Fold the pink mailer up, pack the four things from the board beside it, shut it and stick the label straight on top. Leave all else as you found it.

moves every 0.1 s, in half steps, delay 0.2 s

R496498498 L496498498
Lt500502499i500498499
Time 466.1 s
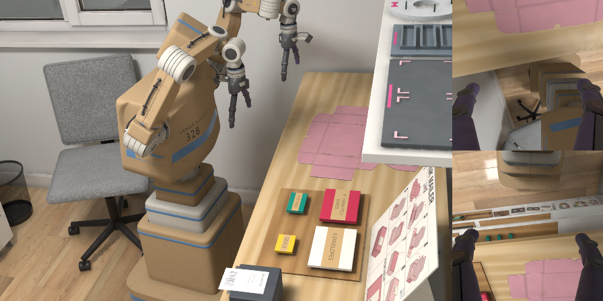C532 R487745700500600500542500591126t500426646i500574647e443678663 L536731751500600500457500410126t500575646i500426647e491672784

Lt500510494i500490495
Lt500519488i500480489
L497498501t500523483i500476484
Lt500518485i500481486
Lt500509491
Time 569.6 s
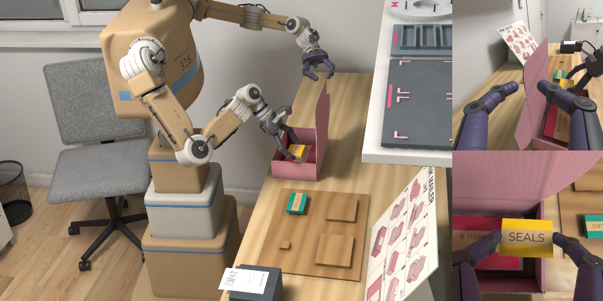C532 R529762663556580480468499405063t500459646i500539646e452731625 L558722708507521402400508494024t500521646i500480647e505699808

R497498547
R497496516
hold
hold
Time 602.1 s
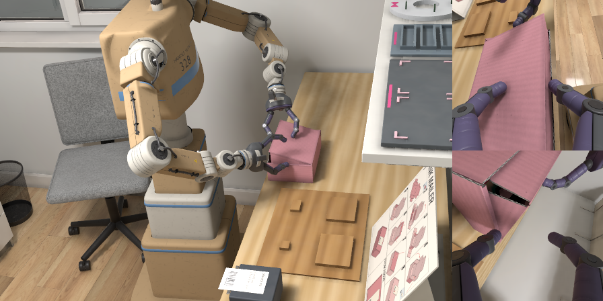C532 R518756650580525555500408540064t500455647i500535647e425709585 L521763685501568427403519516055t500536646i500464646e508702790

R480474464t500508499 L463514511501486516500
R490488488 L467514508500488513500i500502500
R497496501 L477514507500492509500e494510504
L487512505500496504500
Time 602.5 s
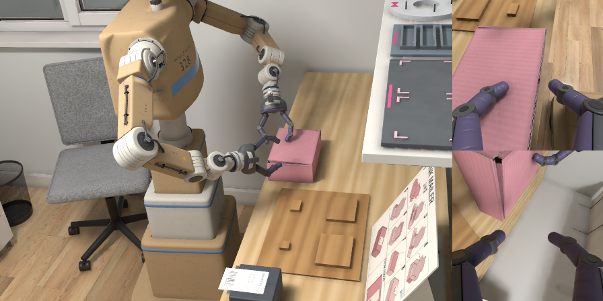C532 R513750640580525555500408540056t500463646i500535647e419698579 L516766686501570428400506504053t500536646i500467646e506705790

L495506502i500500501
hold
Li500499501
hold
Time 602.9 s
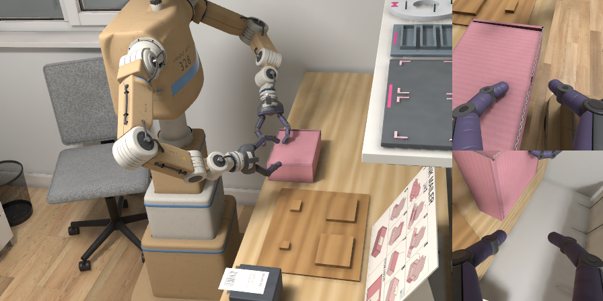C532 R513750640580524555500408540055t500463646i500535647e418697579 L514768687501569428400503501053t500536646i500467646e505707791

hold
Li500498501
hold
R500498500
Li500497501
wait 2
R443496484512512503500t500511500i500495500 L499474506t500488500i500511500
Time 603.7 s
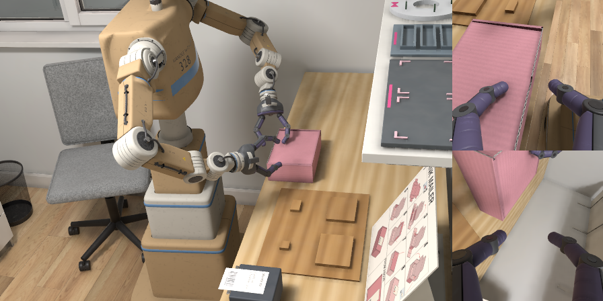C532 R513750639580524555500408540055t500463646i500535647e419698579 L514768687502569428400504501054t500536646i500466646e505707791

R389496464524522505500 L505450513500502500500i500512500
R363494447529526505500t500505500i500495500 L532448531502510492500t500488500i500512500
R369494435528526502500t500503500i500494500 L561466552504520482500t500488500i500512500
R401496410521522502500i500494500 L580480563504524478500t500496499i500505499
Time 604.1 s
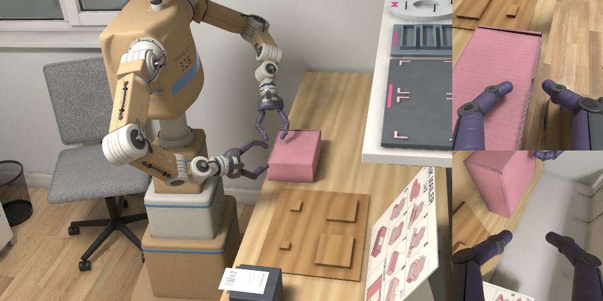C532 R499750634584521550507405530043t500473646i500532647e412693578 L514762688501570428400504502035t500526646i500474647e506705792

R429500386518516500500t500503500i500496499 L582484564502526477500t500496500i500504500e516450528
R447500370515512501500t500507499i500491498 L580484563502526477500t500497499i500505499e514452522
R452500361513512500500t500500501i500499500 L580482563503526475500t500492498i500510497
R456500361512512499500t500498500 L579482563505526476500t500499500i500502500
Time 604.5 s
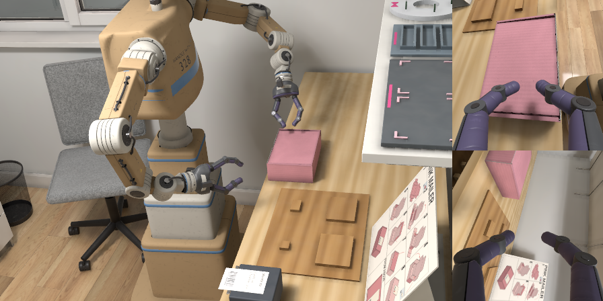C532 R481750613590517541512402514034t500475646i500526647e406686577 L530758701500571430404519520020t500518646i500482646e509696799

R458500366512512499500 L579482563505524476500t500496499i500506498
R466498386511510501500 L569484555504522478500t500501501i500500501
R469498398509508500500 L560486551502520481500t500501501i500498501
R472496406507508499500 L555488547502518483500i500496502
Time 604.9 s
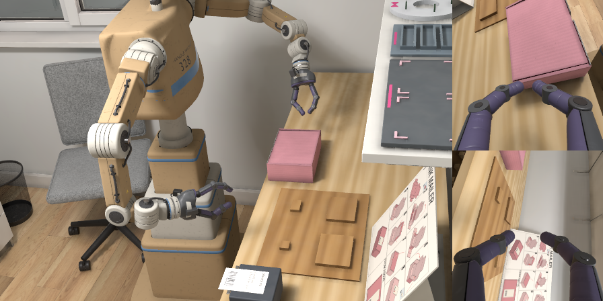C532 R473751585592515536514401505034t500474646i500525647e403689578 L547755713500574432413534537009t500514645i500488645e511687801

R469498407506510501500e473596556 L552488543503516484500
R470500410505512503500e499590553 L548490539503514484500
R468504414507512503500e520564536 L544490537503514486500
R474500443506508501500 L531492528503510490500
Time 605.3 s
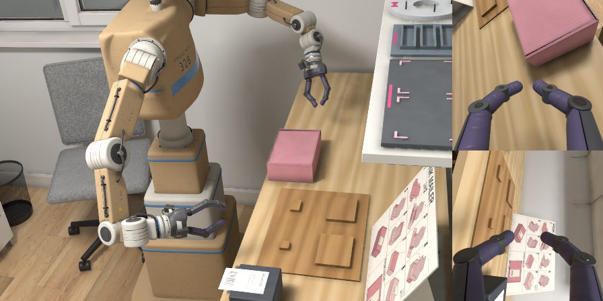C532 R468751566593514533515401500034t500474646i500525647e398705586 L558753723500575434424543548013t500515646i500486647e513682800

R488496479
hold
hold
L499498502
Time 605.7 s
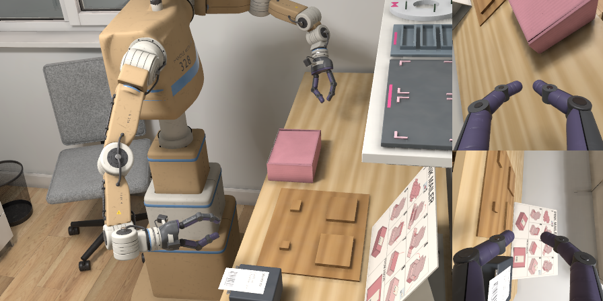C532 R465751555595513529515401496034t500474646i500525647e400713590 L564752727500576435429546553013t500515646i500485647e514680796

L499498502
B500498500
B498491501
B494479503
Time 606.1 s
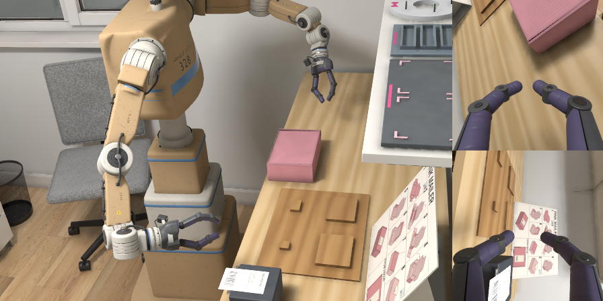C532 R465751555595513529515401496034t500474646i500525647e400713590 L564752727500576435429546553013t500515646i500485647e514680796

B491467505
B489457506
B488451507
B488450507
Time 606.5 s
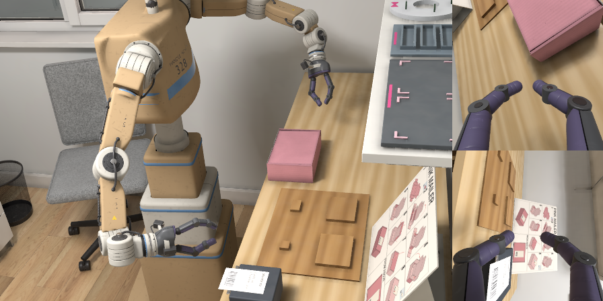C532 R462751547594514530515401496034t500474646i500525647e398713583 L559752719501575434428546552013t500515646i500485647e510679790

B488452507
B489457506
B491465505
B494477503
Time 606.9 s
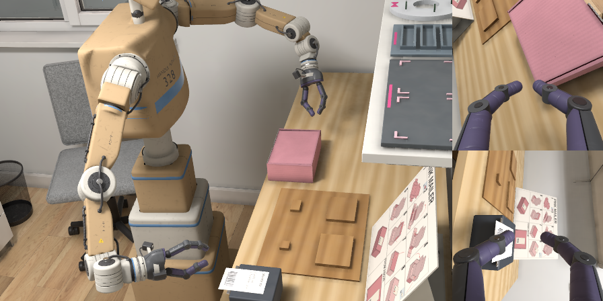C532 R457751528594513532515401496034t500474646i500525647e392713564 L551752702502576435427546551013t500515646i500485647e500680772

hold
hold
hold
R515540510t500505500i500495500 B500500500
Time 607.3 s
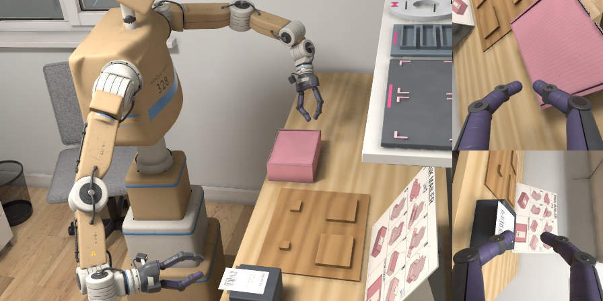C532 R455752520594513533515401496034t500474646i500525647e389713553 L547752695503576435427546550013t500515646i500485647e495680763

R534584512
R549582517i500495500
R554556522t500505500i500495500
R548530521499500502500i500495500
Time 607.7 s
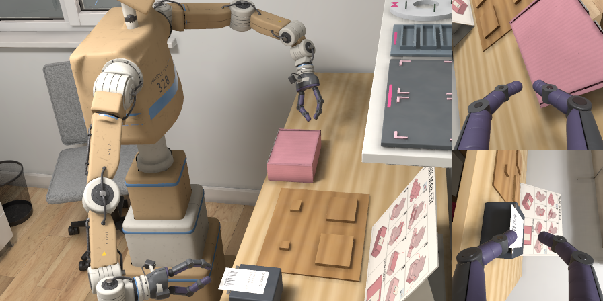C532 R460762523594512533514401496026t500478646i500521647e396718556 L548752696503576435427546550013t500515646i500485647e495680763

R537510516t500505500i500495500
R520500510t500505500i500495500
R506498505t500505500i500495500
Rt500505500i500494500
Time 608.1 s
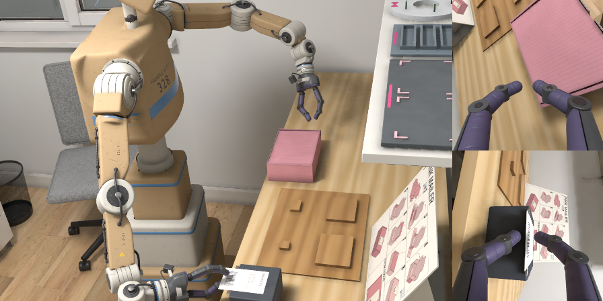C532 R470768526594512533515401496016t500483646i500516647e404721558 L548752696503576435427546550013t500515646i500485647e495680763

R499496502t500505500i500494500
Rt500505500i500494500
Rt500505500i500494500
Rt500505500
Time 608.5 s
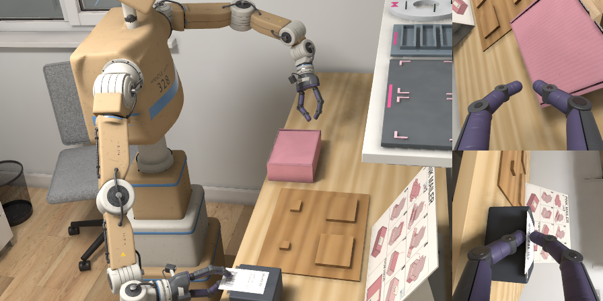C532 R470768526594513533515401496003t500490646i500509647e404721558 L548752696503576435427546550013t500515646i500485647e495680763

Rt500502499i500495497
Rt500506497i500489494
Rt500509494i500483491
Ri500484492
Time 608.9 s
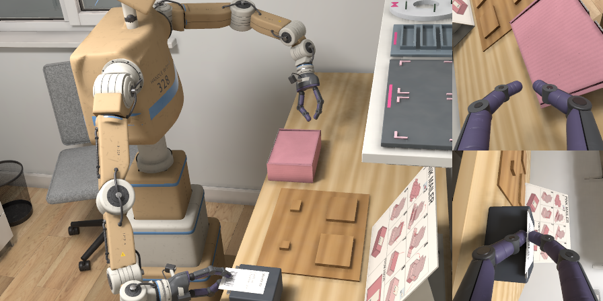C532 R470768526594513533515401496000t500492646i500507647e404721558 L548752696503576435427546550013t500515646i500485647e495680763

Rt500510495i500484492
hold
R496494503
R497486501
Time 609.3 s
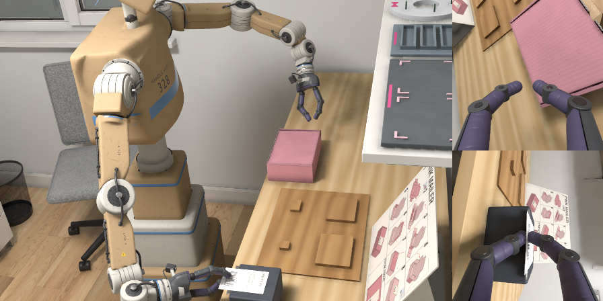C532 R470768526594513533515401496000t500493645i500506646e404721558 L548752696503576435427546550013t500515646i500485647e495680763

R500474500e492494494
R505456498i500485493e484486488
R508440497e477472478
R507426499e472454466
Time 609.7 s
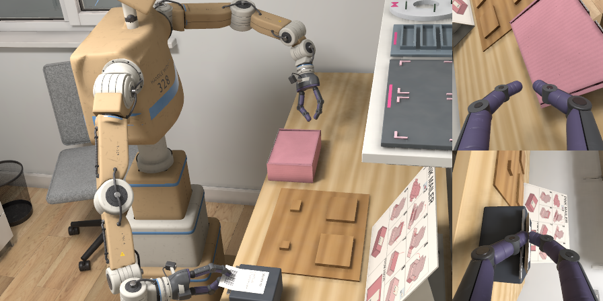C532 R471765526593513533515401496000t500494645i500506646e402720557 L548752696503576435427546550013t500515646i500485647e495680763

R495420506e459432456
R452430521e437414456
R419442539e429404463
R437460570e452396466
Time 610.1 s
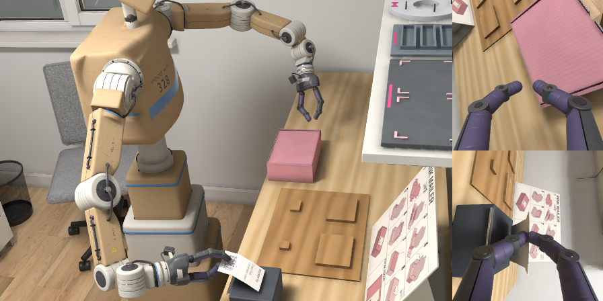C532 R472753526594514533516401497000t500494645i500506646e396711551 L548752696503576435427546550013t500515646i500485647e495679763

R479474599e492402467
R518488615500500500500
R540498615
R549502615
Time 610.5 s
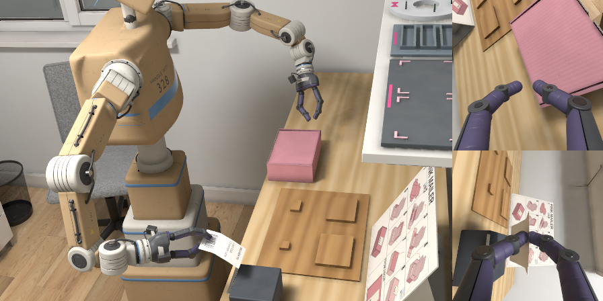C532 R461745541594514532516401496000t500494645i500506646e387689542 L547752696503576435427546550013t500515646i500485647e495680763

R549502615502498501500
R550500617501496503500
R551500616
R552500618499498502500
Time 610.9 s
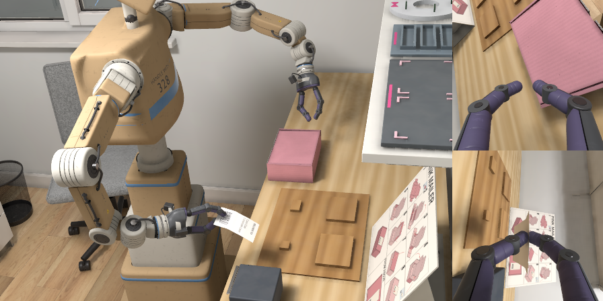C532 R470746561594514531516401495000t500494645i500506646e391683540 L548752696503576435427546550013t500515646i500485647e495680763

R551500616499498502500
R551500616
R552500617
R552500617499498502500
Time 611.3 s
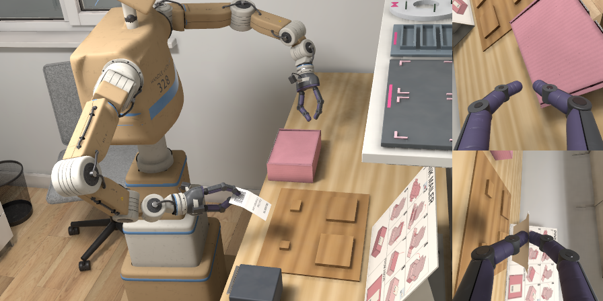C532 R481747587594515531517402495000t500494645i500506646e389691542 L548752696503576435427546550013t500515646i500485647e495680763

R553500619
R552500617499498502500
R552502618
R554502617501498503500
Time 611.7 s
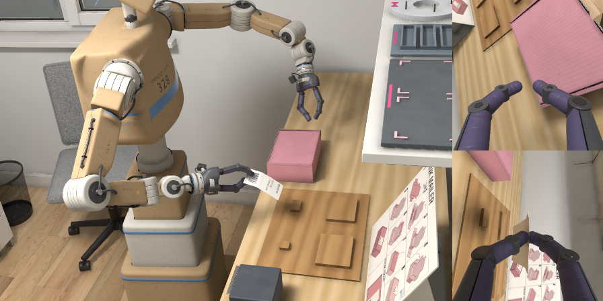C532 R492748611594516531518402495000t500494645i500506646e388711552 L548752696503576435427546550013t500515646i500485647e495680763

R553500615
R552500617e560570596
R551500616
R552500617499498502500
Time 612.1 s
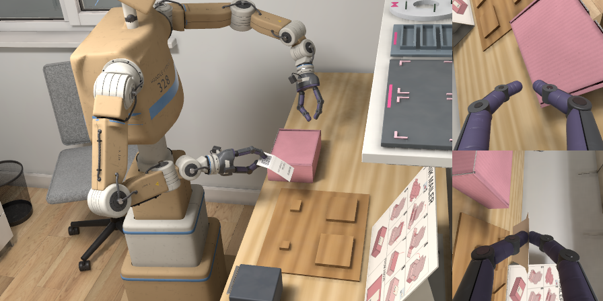C532 R503749634593517532520402494000t500494645i500506646e395731571 L548752696503576435427546550013t500515646i500485647e495680763

R550500613
R550500613501500503500
R548502608
R542502596
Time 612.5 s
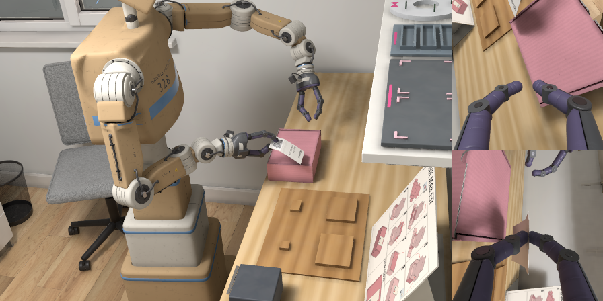C532 R513750658593518532520402495000t500494645i500506646e407741592 L548752696503576435427546550013t500515646i500485647e495680763

R535500584
R522498551
hold
hold
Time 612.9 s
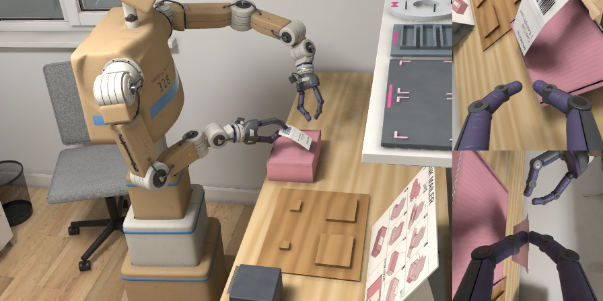C532 R522750677593518532521402494000t500494645i500506646e417743613 L548752696503576435427546550013t500515646i500485647e495679763

hold
R498498499
hold
R496504498502498501500
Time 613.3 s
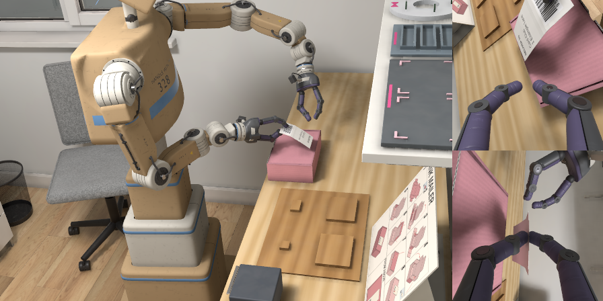C532 R522750678593518532521402494000t500494645i500506646e418742615 L548752696503576435427546550013t500515646i500485647e495679763

R494518495
R492528494502498505500 L490500475
R492528498503498512500 L479508434
R492526498505500518500 L470516401
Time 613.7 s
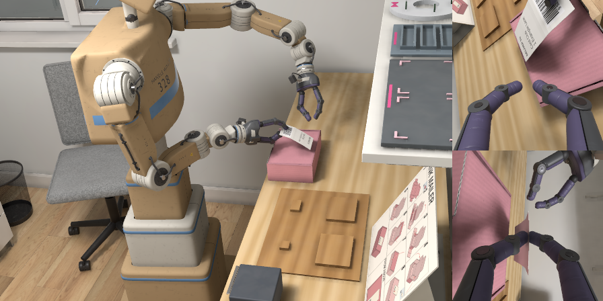C532 R522753678593519533522403494000t500494645i500506646e418742615 L548752696503576435427546550013t500515646i500485647e495680763

R491524500506500521500e507498499 L469520394500498500500
R491522500506500521500 L475524414
R493522501506500521500 L481534444
R493518501506500516500 L489538472
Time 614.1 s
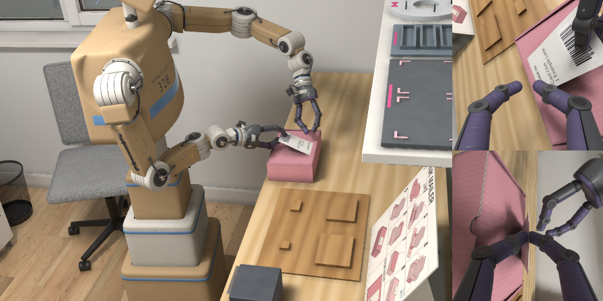C532 R521759678589529534534406491000t500494645i500506646e417742614 L543756677503576435427546550013t500515646i500485647e496683754

L494534490
L496528500
L495522502
R500496500501500507500 L495514502
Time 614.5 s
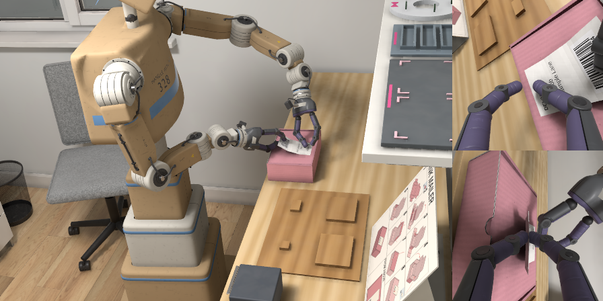C532 R520763678586536535542410488000t500494645i500506646e417742615 L541764672503576435426546550013t500515646i500485647e495688747

R501496498505500518500 L497512501t500503501
R503494499506500525500 Lt500505502
R504494500507500528500 Lt500507503
R503494499507498523500 Lt500509504
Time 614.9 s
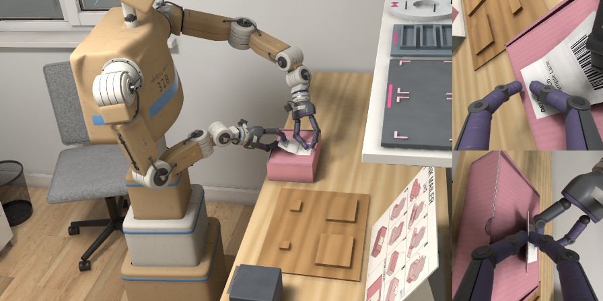C532 R520763678583542535549414487000t500494645i500506646e418742615 L541766672503575434427546550008t500510643i500485647e494690745

Lt500510505
R500498500501500503500 Lt500511505
L497508501t500512505
Lt500513505
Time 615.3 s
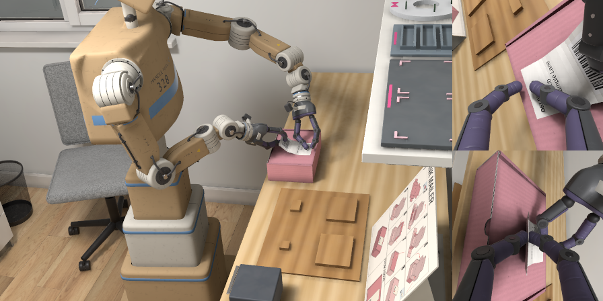C532 R520763678577551538560421484000t500494645i500506646e421741616 L541766672503575434426546550009t500511644i500485647e494690745

R498496499t500505498i500492497 Lt500513505
Rt500501500i500499500 Lt500514505
Rt500498500i500502500 Lt500515505
Rt500496500i500504500 Lt500516505
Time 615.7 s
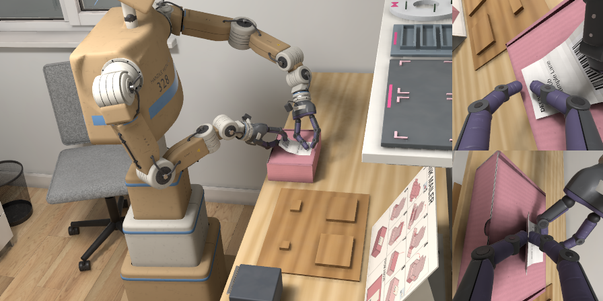C532 R521762678577551537560421484000t500494645i500506647e421741616 L541766672503575434427546549009t500511644i500485647e494690745

Rt500492500i500508500 Lt500517505
Rt500491501 Lt500517505
Rt500491501 Lt500518505
Rt500493501
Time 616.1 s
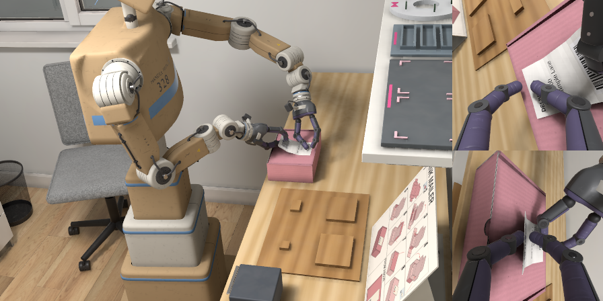C532 R521762678577551537560421484007t500488645i500511647e421741616 L542766672503575434427547549010t500512645i500485647e494690745

R497498501 Lt500519506
Rt500498500
R495498502 Lt500519506
R493498501t500501500 Lt500519505
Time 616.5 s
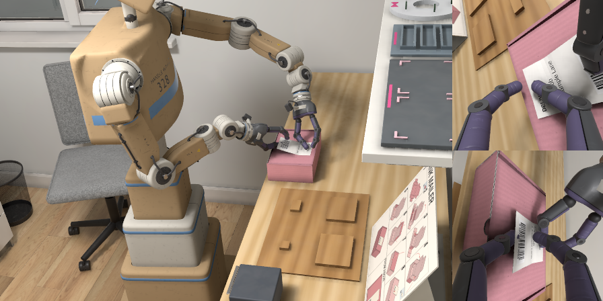C532 R521763678577551537560421484018t500480646i500515647e421741616 L542765672503575434427547549011t500513645i500485647e494690745

R493496501
R495496502t500501500
Rt500501500
R495496502t500501500
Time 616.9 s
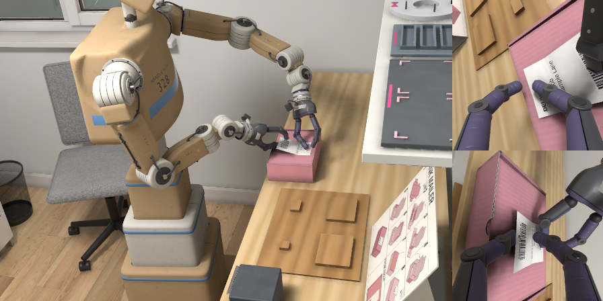C532 R520763678577551537560421484017t500481646i500515647e421741616 L542765672503575434427547549012t500514645i500485647e495690745

Rt500501500
Rt500501500
R496498500 Lt500517504
R496498500
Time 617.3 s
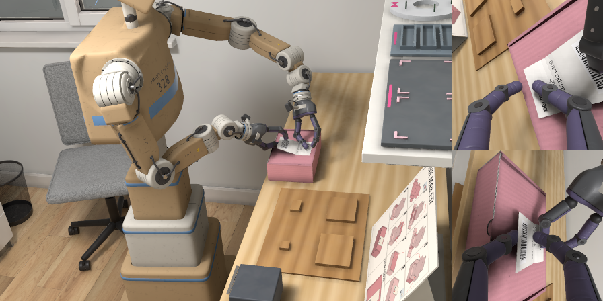C532 R520763678577551537560421484015t500483646i500515647e421741616 L542765672503575434427547549012t500514645i500485647e494690745

R496496500t500501499
R496496500
hold
R494496499
